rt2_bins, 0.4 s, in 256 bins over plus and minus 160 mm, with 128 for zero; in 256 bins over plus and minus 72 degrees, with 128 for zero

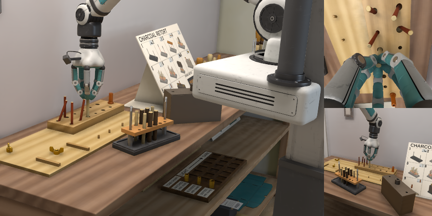R 692 40 107, -9 8 -99, 64 -76 -12, 6, tips 0 -10 147, 11 -4 147, 7 10 147, -7 9 147, -10 -2 149. Base. Camera -531 1188 580, 60 -75 -29, -77 -64 6

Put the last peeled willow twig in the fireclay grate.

0 125 128 154 128 128 132 255 128 129 127 126 129 127 127 127 127 129 126 127 129 128 127 128 128 128
